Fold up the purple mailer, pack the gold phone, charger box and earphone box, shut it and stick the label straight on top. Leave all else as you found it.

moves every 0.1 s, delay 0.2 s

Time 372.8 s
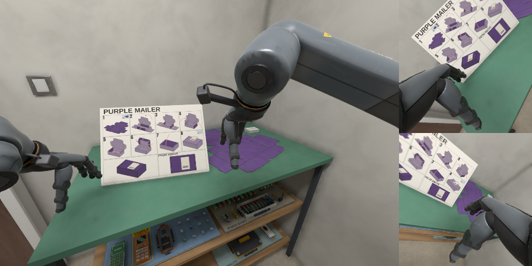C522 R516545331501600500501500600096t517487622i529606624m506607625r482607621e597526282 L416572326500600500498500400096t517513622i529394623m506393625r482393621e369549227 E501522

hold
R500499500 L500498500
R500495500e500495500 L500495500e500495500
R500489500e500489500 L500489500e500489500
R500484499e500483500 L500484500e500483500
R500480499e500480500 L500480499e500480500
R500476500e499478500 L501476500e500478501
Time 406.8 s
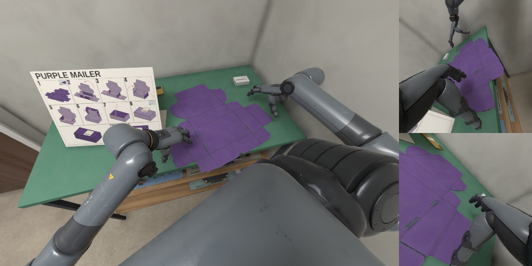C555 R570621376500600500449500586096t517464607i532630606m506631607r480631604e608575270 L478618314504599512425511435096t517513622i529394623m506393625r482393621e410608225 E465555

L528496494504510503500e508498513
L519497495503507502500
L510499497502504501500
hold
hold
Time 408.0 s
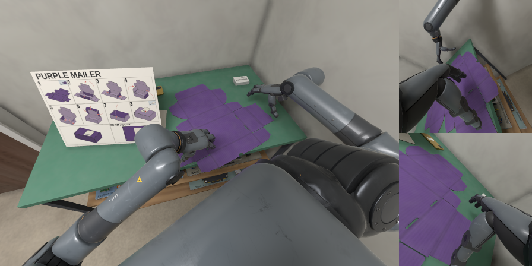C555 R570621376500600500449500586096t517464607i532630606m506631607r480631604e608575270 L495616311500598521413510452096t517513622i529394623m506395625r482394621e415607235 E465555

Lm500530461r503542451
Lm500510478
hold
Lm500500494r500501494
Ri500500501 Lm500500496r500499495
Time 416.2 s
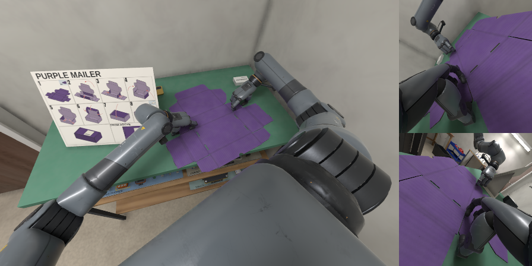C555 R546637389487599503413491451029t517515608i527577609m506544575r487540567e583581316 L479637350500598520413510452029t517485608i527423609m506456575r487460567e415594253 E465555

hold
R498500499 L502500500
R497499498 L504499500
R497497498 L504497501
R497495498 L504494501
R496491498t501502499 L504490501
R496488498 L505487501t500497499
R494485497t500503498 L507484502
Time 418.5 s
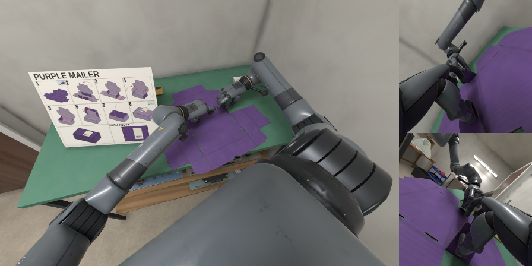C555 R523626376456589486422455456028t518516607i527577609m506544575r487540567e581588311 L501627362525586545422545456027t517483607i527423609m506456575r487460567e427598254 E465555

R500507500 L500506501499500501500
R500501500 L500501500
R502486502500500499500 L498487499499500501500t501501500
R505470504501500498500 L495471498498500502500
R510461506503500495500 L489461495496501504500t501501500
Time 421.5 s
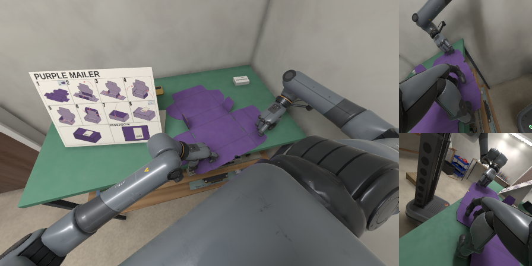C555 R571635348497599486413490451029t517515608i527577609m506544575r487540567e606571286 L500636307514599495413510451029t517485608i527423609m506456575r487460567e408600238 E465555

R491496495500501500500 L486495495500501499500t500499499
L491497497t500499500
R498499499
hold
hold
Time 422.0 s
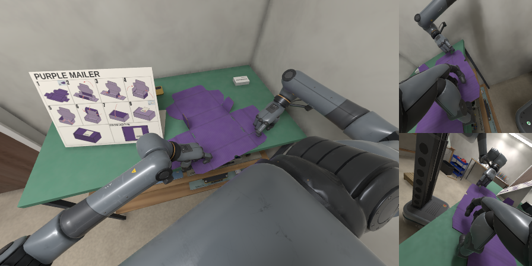C555 R567633346496599486413490452029t517515608i527577609m506544575r487540567e607571284 L494634305515599496413511452029t517485608i527423609m506456575r487460567e403599235 E465555

R498503499 L499504500
R496507499 L497508500
R496508500 L498510500
R497508500 L499509500
L500505500
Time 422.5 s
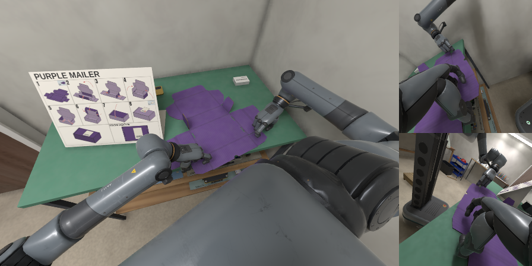C555 R566635346496599486413490452029t517515608i527577609m506544575r487540567e607571284 L494635305515599496413511452029t517485608i527423609m506456575r487460567e403599234 E465555

hold
hold
hold
R500501500
hold
hold
Rt501500500
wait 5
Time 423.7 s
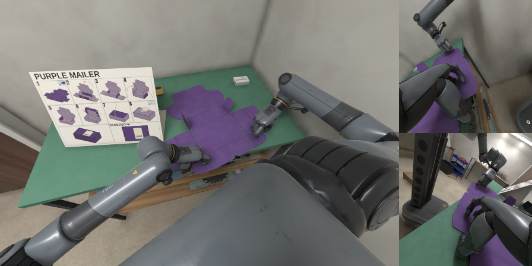C555 R566637346496599486413490452029t517515608i527577609m506544575r487540567e606572284 L494638305515599496413511452029t517485608i527423609m506456575r487460567e403599234 E465555

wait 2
R499501499 L501500501
R497501498 L503500502
R496501497 L505500502
R495501497t499500501 L505500502
R495501497 L504500503
R495501497 L504500503
R494501497 L505500503
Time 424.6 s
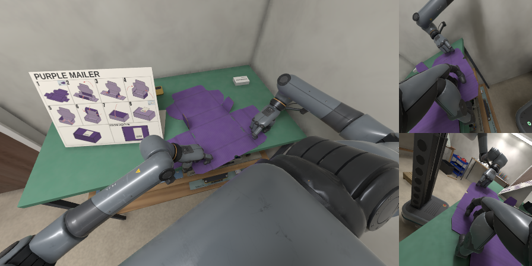C555 R564637345496599486413490452029t518515608i527577609m506544575r487540567e606573284 L495638306515599496413511452029t517485608i527423609m506456575r487460567e405600235 E465555

R501501501 L499500499
Rt499502499
Lt500499499
hold
hold
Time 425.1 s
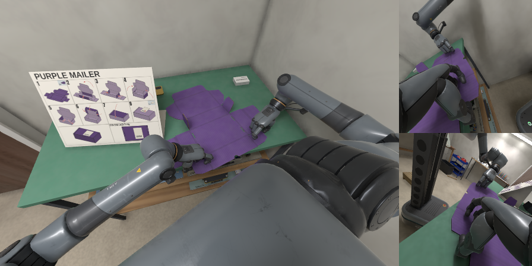C555 R564637344496599486413490453029t517515608i527577609m506544575r487540567e606573284 L496638306515599496413511452029t517485608i527423609m506456575r487460567e405600235 E465555

hold
R498500499 L501499501
R497499499 L503497502
R496497499 L503495502
R496495498t500501499 L503493501
R497492498 L503491501
R496489498t500503498 L503488501t500498499
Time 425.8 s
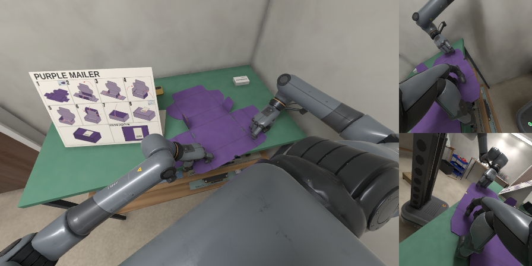C555 R563636344496599486413490453031t517514609i527577609m506544575r487540567e606573283 L496637307514599496413511452030t517486608i527423609m506456575r487460567e405600236 E465555

R494485497 L505484502
R492482495t500504498 L509481504t500497499
R488480493499500502500 L513479506501500498500
R483479491497500505500t499505497 L517479508502500496500t500496499
R478482488495499509500 L521481510504500492500t500496499
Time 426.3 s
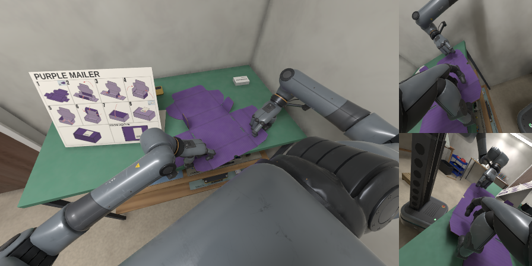C555 R562630344496599487412490453031t518513609i527577609m506544575r487540567e607571282 L498630308514599496413511452030t517487608i527423609m506456575r487460567e405598239 E465555

R476486487493499512500 L524486512506500489500
R474493486491500514500e497510498 L525493513507500487500
R474498487491500515500e496512498 L525495514508500485500
R477503487492500515500t499497501e495514498 L522500512507500486500
R480508489492500513500t499496501 L519505510507500488500
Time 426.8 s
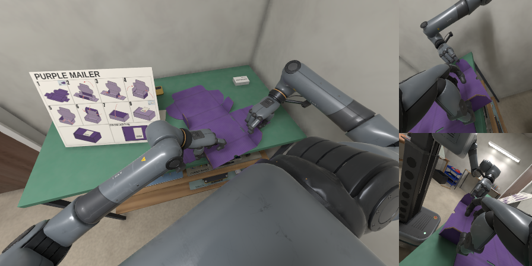C555 R551619338481596479415473454024t517520606i527577609m506544575r487540567e607573281 L509620314529596504415527454027t517483607i527423609m506456575r487460567e411600243 E465555

R486514493495500508500 L514513508504500492500t499500500
R491519495t500497501 L509519505t500501500
R495521497500500500500 L504522502500500500500
R497521498501500499500t500497500 L502521500500500502500
R499517499501500498500 L501518500499500502500
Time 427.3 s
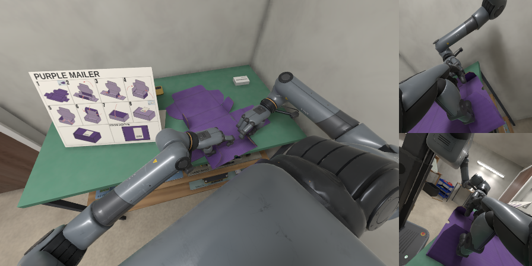C555 R541624332465589469422455457027t517517607i527577609m506544575r487540567e604579280 L518624319545589512422545457027t517483607i527423609m506456575r487460567e417605240 E465555

R500512499501500498500t501498500 L500513501499500502500t500501501
R500507499 Lt500502501
R500500500501500499500 L499500500
R502485501 L498485499499500501500
R505470503501500498500 L495470497499500502500
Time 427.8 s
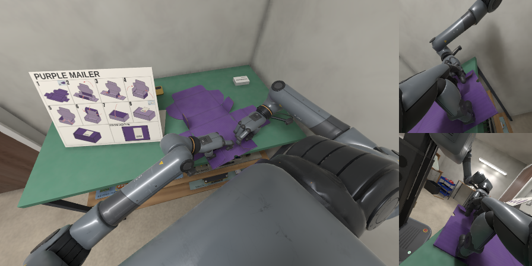C555 R541632332467590470421457457029t517515608i527577609m506544575r487540567e603581280 L519632319542590511420543457028t518484608i527423609m506456575r487460567e418605240 E465555

R510462506503500494500e510478500 L490462494497500505500t500501500
R512463509505500491500t500501500 L483464492496500508500
R500473518506500491500 L472474495497499508500t500500499
R484484527507501492500 L462488499498499507500
R472494530508501492500 L457496502499500506500t500499500
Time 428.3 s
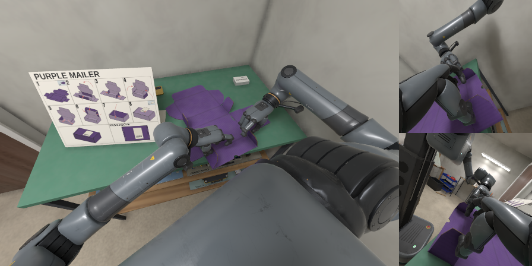C555 R545618335475594475417466455030t518514608i527577609m506544575r487540567e607574280 L514618317535593508418535455029t517486608i527423609m506456575r487460567e414601244 E465555

R468501527508500492500e492490531 L456500503499500505500
R470507521509500492500e492489527 L457506501499500505500e481493486
R474511515509501492500 L459511500499500506500
R480511510509501492500 L461515500500499506500
R486508507509501493500 L461518501500499506500
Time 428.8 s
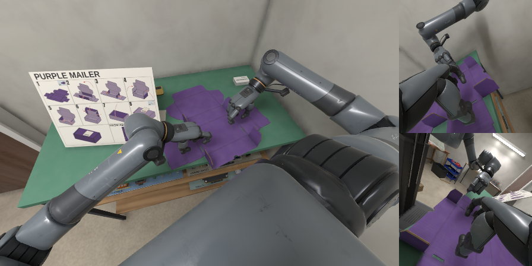C555 R533615348490599489413486452029t518515608i527577609m506544575r487540567e604569294 L492616316525597506415525454029t517485608i527423609m506456575r487460567e402595239 E465555

R492504503506501496500 L461521501499500505500
L463523502499500505500
R500500499500500500500 L470528505500499506500
L479532507500499506500
L489524505
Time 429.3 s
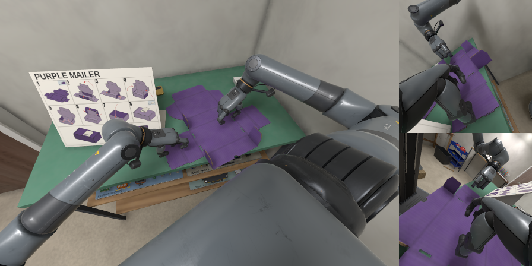C555 R526618352500600500412500453029t518515608i527577609m506544575r487540567e602566299 L471627317515599506413516453029t517485608i527423609m506456575r487460567e395592231 E465555

L496512502
hold
hold
hold
hold
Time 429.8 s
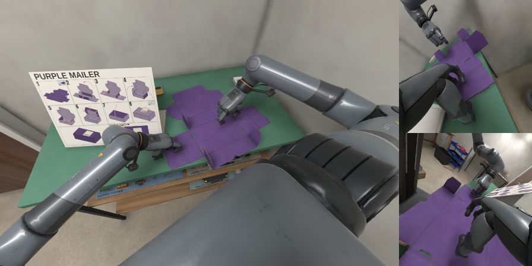C555 R526619352499600500412499452029t518515608i527577609m506544575r487540567e602566299 L464637319510599506413511452029t517485608i527423609m506456575r487460567e395593230 E465555

hold
R500500500t500499503i500503505m500500504r500500501
Rt499492511i501512513m500504521r500498513
Rt499481514i502524514m500527542r500511538
Rt500475510i502522509m500552544r497546553
Ri501516502m500553529r495564541
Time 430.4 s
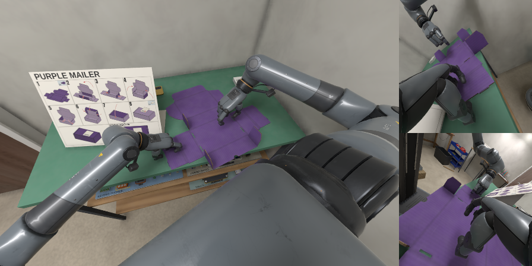C555 R526619352499600500412499452037t517511615i527586618m506544587r487538574e602566299 L465637319510599506413511452029t517485608i527423609m506456575r487460567e395593230 E465555

Rm500536509r495556517
Rt500497500m500516500
Rm500510499r499511498
R500501500t500506502i500498501m500499500r500500499
R500508500i500495502r500496500
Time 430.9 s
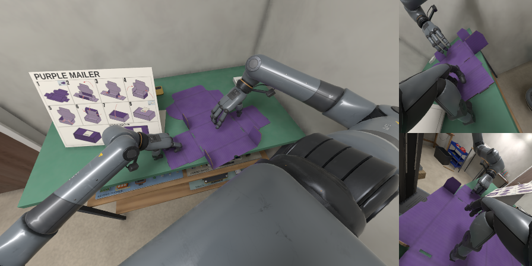C555 R526619352499600500412499452096t517488622i529607623m506601625r482604621e602566299 L465637319510599506413511452029t517485608i527423609m506456575r487460567e395593230 E465555

R501517500m500495500
R501521500i500496501r500496500 L500501500
R500521500i500499500r500498500
R500519500t500506501i500499500m500499500
R500516500t499500500i500501499m500499500e499502501
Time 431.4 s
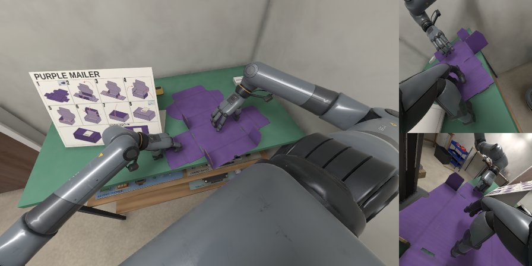C555 R526626352499600500412499452089t517494624i528599626m506599625r483600621e602568299 L465637319509599506413511452029t517485608i527423609m506456575r487460567e395593230 E465555

R500513500501500499500t500503501
R500509500t500506501i500501500m500497500
R500504500t500511501i501500500m500497500
Rt500511501i500499500m500497500
Rt500492498i500504498m500501500
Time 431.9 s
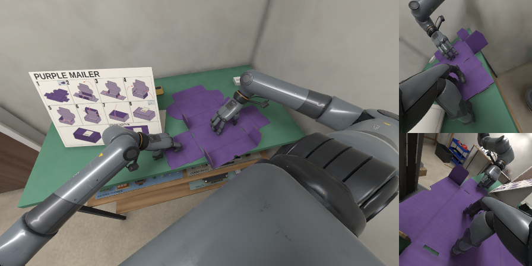C555 R526632352500600500412500452080t517500625i528595627m506598624r483599621e601570300 L465637319510599506413511452029t517485608i527423609m506456575r487460567e395593230 E465555

Ri501507497m500502500
R501502500t500486497i501505497
R500504499t500495499i500501499
R500507499m500502501
R500508499i500499501
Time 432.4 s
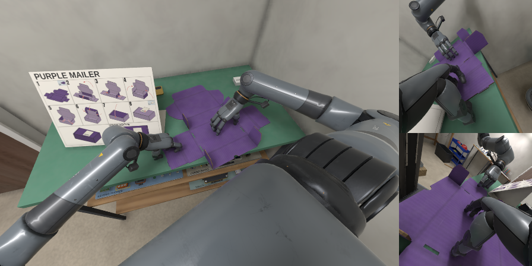C555 R527632353500600501412500452089t517494623i529600624m506598624r483599621e601570300 L464637319509599506413511452029t517485608i527423609m506456575r487460567e395593230 E465555

R501509500m500503502
R501510500t500501500
Rm500504502
R501510500m500505502
R501511500
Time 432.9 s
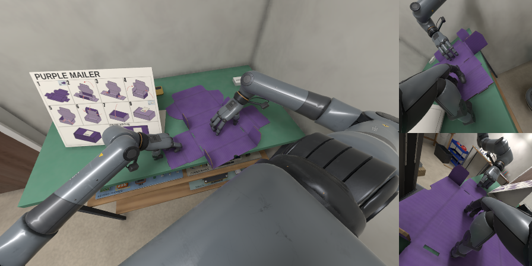C555 R526633353498600501412498452088t517493623i528599625m506597624r483599621e600571300 L464637319509599506413511452029t517485608i527423609m506456575r487460567e395593231 E465555

hold
Rm500506502 L500500502
Rt499502501
Rm500507502
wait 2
Rm500508502 L499502502
L499503502
L500503502
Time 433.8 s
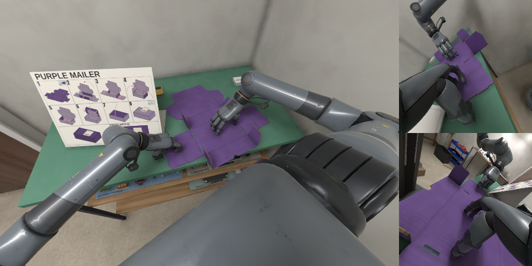C555 R526633353497600501412498452088t517494624i528599625m506598624r483599621e600571300 L465637320509599506413511452029t517485608i527423609m506456575r487460567e395593231 E465555

Rm500509501 L500503502
hold
L499503502
Rt500501500m500510501
hold
Lt500501500
Rt500501499
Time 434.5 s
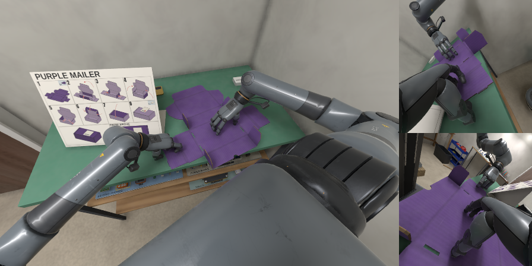C555 R526633353497600501412498452087t517495624i528599625m506598625r483599621e600571300 L464637320509599506413511452028t517484608i527423609m506456575r487460567e395593231 E465555

Rm500511500
hold
R499512499 L501502503
Rt500501501 L503502504t499501500
L504503504
Rm500511500 L505503504
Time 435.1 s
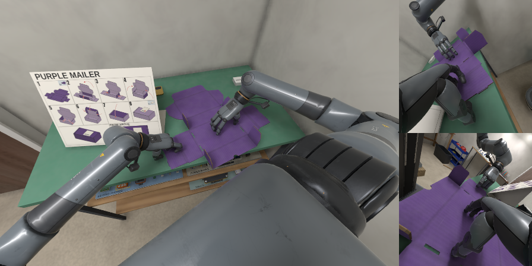C555 R526633354497600501412498452088t517494623i528599625m506599625r483599621e600571300 L465637320509599506413511452029t518485608i527423609m506456575r487460567e395593231 E465555

L505503505
Rm500512500 L505503505
L499501502
Rm500513500 L498502501t500499500
hold
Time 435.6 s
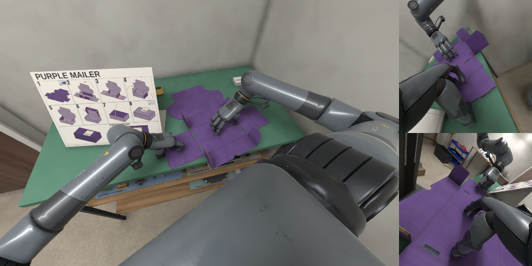C555 R526633354497600501412498452088t517494624i528599625m506598624r483599621e600571300 L467637321509599506413511452030t517486608i527423609m506456575r487460567e396594233 E465555

hold
Rm500513500 Lt501499500
hold
Rm500514500 L500502502
L501502504
L503501505
L503499505
Rt500500501 L503496505
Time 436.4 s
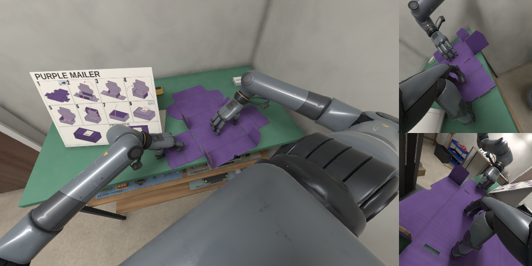C555 R526633353497600501412498452088t517495624i528599625m506598624r483599621e600571300 L467637321509599506413511452029t518485608i527423609m506456575r487460567e396594233 E465555

Rm500515500 L503492504t499498499
L504489504
L506485506t498497498
L509482507t498496498
L514479510
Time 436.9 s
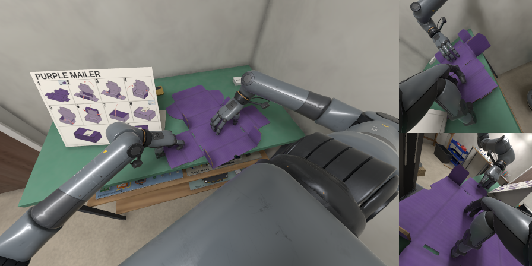C555 R527633354497600501412498452088t517494624i528599625m506599624r483599621e601571300 L467634322509599506413511452031t518487609i527423609m506456575r487460567e396593234 E465555

L519478513502501497500
Rt499500500 L524480515504501493500t497495497
R501512500t500504501i500498501m500502501 L527485517505501489500t497495498
Rt500508502i500495501m500498500 L527492517506501487500t497496498
Rt500511502i500494501m500496500 L524498516506500487500
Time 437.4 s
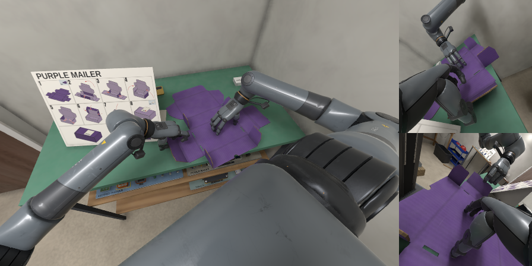C555 R527633354497600501412498453090t517494624i528599625m506601625r483599621e601571301 L474623325513599509413515453029t518485608i527423609m506456575r487460567e398591240 E465555

R500512499t500513502i500494501m500495501 L508501508503500494500t499500500
L488504497498500504500t500501500
Rt500511501 L477509490495500509500t500502500
Rt500508501i500497500m500496501 L475514489494500510500t501502501
Rt500507501i500498500 L482503492496500507500t501503501
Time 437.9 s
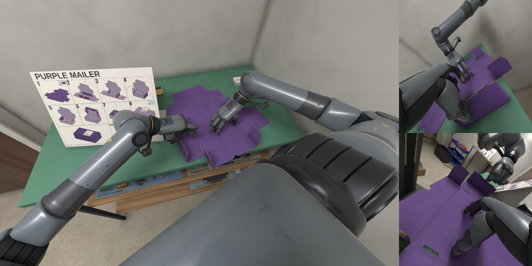C555 R526633353498600501412499452086t517496624i528596626m506601624r483599621e600571300 L480620329524596514415527454025t516482606i527423609m506456575r487460567e401594240 E465555

Rt500505501i500499500m500497501 L492485498498500503500
Rt500503500i500501500 L506474505499500501500
Rt500502500m500498501 L518472512
Rt500501500i500502500 L529475506500500502500
L535479493501500505500
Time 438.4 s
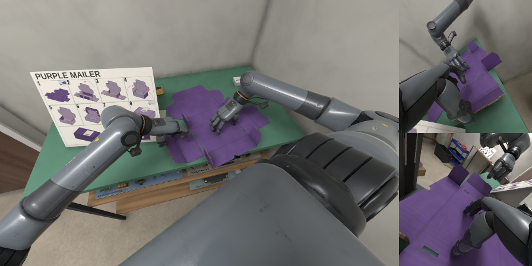C555 R526633353499600501412499452085t516497624i528595625m506601623r483599621e601571300 L474617325514599508413516453028t517484608i527423609m506456575r487460567e397589240 E465555

Rt500501500 L538485481501500507500
Rt500499500i500503499 L538492475501499507500
L535499474502499507500
L530503476502500507500
L523504481501500507500
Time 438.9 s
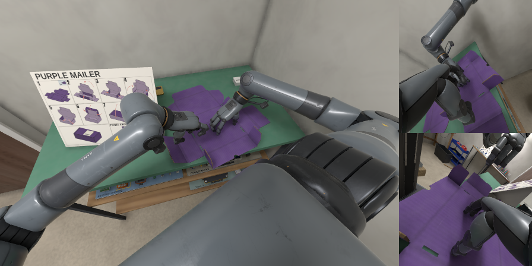C555 R526633353499600501412499452085t517496624i528595626m506601624r483599621e600571300 L491607319505599510412509453028t517485608i527423609m506456575r487460567e402587250 E465555

L517504487501500506500
R503511501499500498500 L509503494501500504500
L504502499500500502500
R503512500
Rm500499502
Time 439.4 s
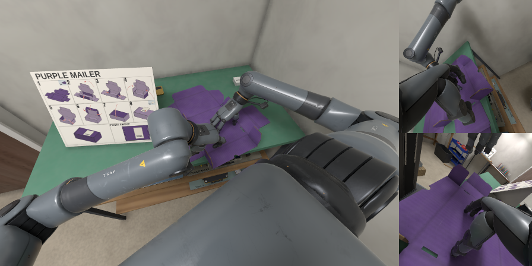C555 R526633353498600501412499452087t517495624i528598625m506600623r483599621e600571300 L502608309494599513412501452028t517485608i527423609m506456575r487460567e407587254 E465555

hold
hold
L500501503
L500502505
hold
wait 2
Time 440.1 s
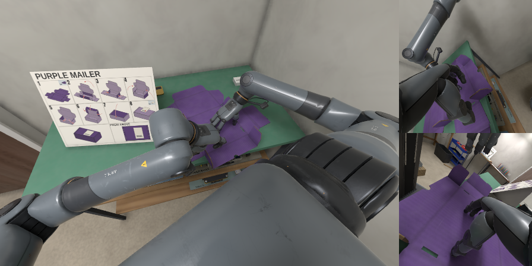C555 R526633353498600501412499452087t517495624i528598625m506600623r483599621e601571300 L502608309494599513412500452028t517485608i527423609m506456575r487460567e408587255 E465555

Li500499501
Lt500503506i500495508m500500508r500501503
Lt500511513i501484514m500492527r501503518
Lt500522514i502476513m500465545r499481545
Lt500525508m500443540r496449552
Lm500444523r495437536
Lm500472506
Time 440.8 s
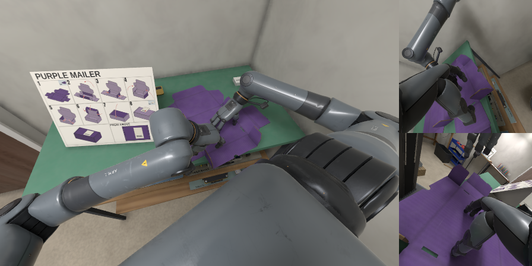C555 R526633353498600501412499452087t517495624i528598625m506600623r483599621e601571300 L502608310494599513412500452050t516495620i528407622m506449602r488462586e408587255 E465555

Li500497500m500486500
Lr499488498
hold
hold
L501502503t500498501i500502501r500499499
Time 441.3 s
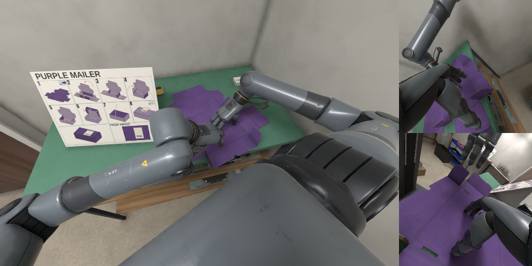C555 R526633353498600501412499452087t517495624i528598625m506600623r483599621e601571300 L502608310494599513412500452096t516513622i529395624m506395625r483398622e408587255 E465555

L502507504t500488502i499509501m500505500r500505500
L503513505
L503516505500500501500t500491501i500505500r500505500
L504516505t500495500i500504500m500504500r500505500
L504516505t500495500i499505500m500504500r500505500
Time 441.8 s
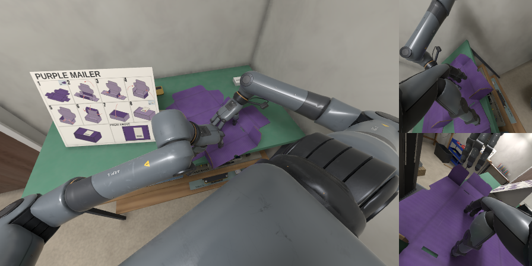C555 R526633353498600501412499452087t517495624i528598625m506600623r483599621e601571300 L503611310494599513412500452088t517504624i528402625m506397625r482397621e408587255 E465555

L503516505501501500500t500495500m500504500r500505500
L503516505t500494500i500505500m500505500r500505500
L503516505t500494500i500505500m500505500r500505500
L503514504500500501500t500495500i500505500m500505500r500505500
L502512505t500495500i500505500m500505500r500505500
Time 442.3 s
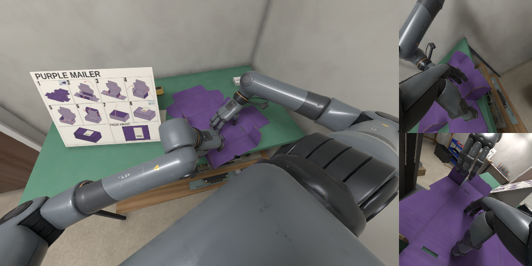C555 R526633353498600501412499452087t517495624i528598625m506600623r483599621e601571300 L504619312493599514412500453074t517496624i528408625m506402625r483404621e410590254 E465555

L502510504501500501500t500496500i500505500m500505500r500505500
L502507503t500496500i500505500m500505500r500505500
Lt500496500i500505500m500505500r500505500
L501502502i500505500m500505500r500505500
Lt500497500i500505500m500505500r500505500
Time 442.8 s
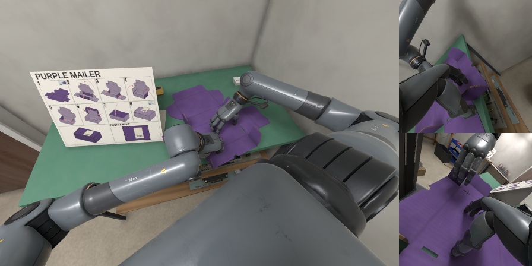C555 R526633353498600501412499452087t517495624i528598625m506600623r483599621e601571300 L505624313491598515412500453060t517489624i527416625m506410625r484412621e411591253 E465555

Lt500497500i500505500m500505500r500505500
Lt500497500i500505500m500505500r500505500
Lt500497500i500505500m500505500r500505500
Lt500497500i500505500m500505500r500505500
Lt500497500i500505500m500505500r500505500
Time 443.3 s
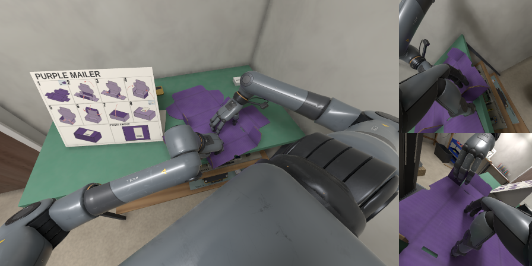C555 R526633353498600501412499452087t517495624i528598625m506600623r483599621e601571300 L506624313492598515412500453048t517485624i526423625m506417625r484419621e411592253 E465555

Lt500496500i500505500m500505500r500505500
Lt500496500i500505500m500505500r500505500
Lt500496500i500505500m500505500r500505500
Lt500496500i500505500m500506500r500505500
Lt500496500i500505500m500506500r500505500
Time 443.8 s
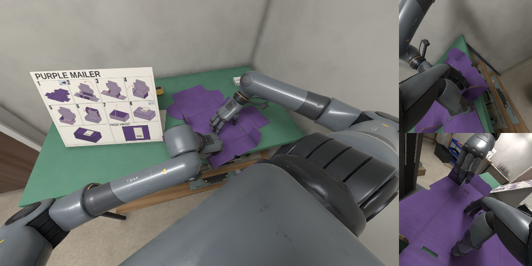C555 R526633353498600501412499452087t517495624i528598625m506600623r483599621e601571300 L506624313492598515412500453036t517480624i526431625m506425625r485426621e411591253 E465555

Lt500496500i500505500m500506500r500505500
Lt500495500i500505500m500506500r500505500
Lt500495500i500505500m500506500r500505500
Lt500495500i500505500m500506500r500505500
Lt500495500i499505500m500506500r500505500
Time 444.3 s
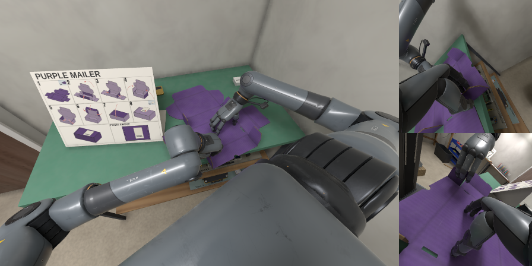C555 R526633353498600501412499452087t517495624i528598625m506600623r483599621e601571300 L506624313492598515412500453022t517475624i525438625m506434625r486434621e411591253 E465555

Lt500495500i499506500m500506500r500505500
Lt500495500i499506500m500506500r500505500
Lt500495500m500506500r500505500
Lt500495500m500506500r500505500
Lt500495500r500505500
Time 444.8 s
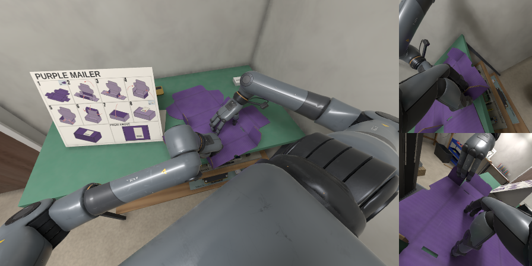C555 R526633353498600501412499452087t517495624i528598625m506600623r483599621e601571300 L506624313492598515412500453006t517467624i524446625m506443625r486441621e411591253 E465555

Lt500493498i500506498m500502499r501508500
Lt502484494i499511495m500503497
Lt503476489i499516493m500506496
L500501503t503476489i499516493m500506496
Lt503476490i499518493m500508496
